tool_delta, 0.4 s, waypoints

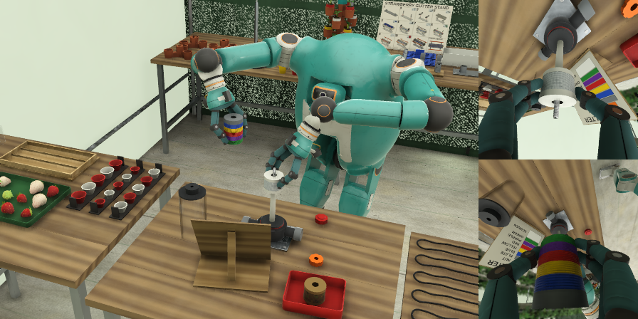R -16 695 1393, 33 88 -34, 71 0 70, 46, tips 0 -32 145, 12 32 147, -12 32 147. L 110 769 1275, -53 83 -17, 34 2 -94, 45, tips 0 32 145, 12 -30 147, -12 -32 147. Base. Camera 975, 0 49 87, 100 -1 0

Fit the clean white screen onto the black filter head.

R500500500500500500485t500514497i500490498m500488498 L540501561500500500485t500491498i500507498m500508499 B500500500
